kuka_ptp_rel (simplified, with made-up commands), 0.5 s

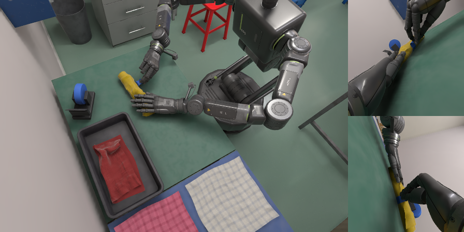R joints 91 37 -80 95 14 -17 29, 704 -23 837, 78 23 -58, 19 79 58, 0, tips 15 42 126, 24 46 124, 7 51 127, -10 43 56, -22 42 51. L joints 102 39 -98 85 53 -15 38, 717 88 765, 39 -30 -87, -70 52 -49, 31, tips 52 -104 77, 27 -146 93, 4 -153 102, -18 -144 97, -40 -124 84. Torso joints 111. Base. Camera 920 527 1644, -28 -37 -89, -87 50 7

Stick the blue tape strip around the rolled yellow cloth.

R: GRIP(0.1)
L: PTP_REL {A1 -2.78, A2 2.00, A3 3.84, A4 4.89, A5 -5.39, A6 -3.55, A7 3.22}
L: GRIP(17.5)
L: SET_thumb({thumb_x 3.4, thumb_y 0.6, thumb_z -1.9})
